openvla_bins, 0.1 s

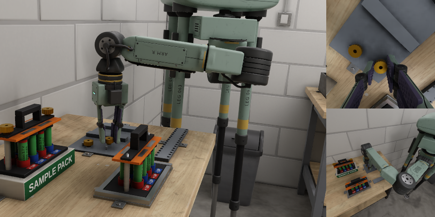R -147 74 968, -6 97 26, 88 -7 46, 24. Base. Camera 1165, 6 -97 -25

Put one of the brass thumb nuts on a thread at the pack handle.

129 111 123 130 127 126 35 128 128 128
